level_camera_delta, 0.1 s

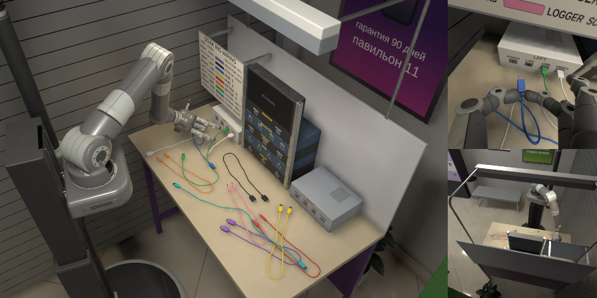R -111 1260 1511, 64 62 46, 64 -9 -76, 7, tips 0 -17 158, 30 94 176, 0 13 161, -30 95 176. Camera 1338, 0 69 73, 100 0 0

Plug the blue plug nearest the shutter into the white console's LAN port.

R513513504496517504493t500508495i500500500m500488493r500500500
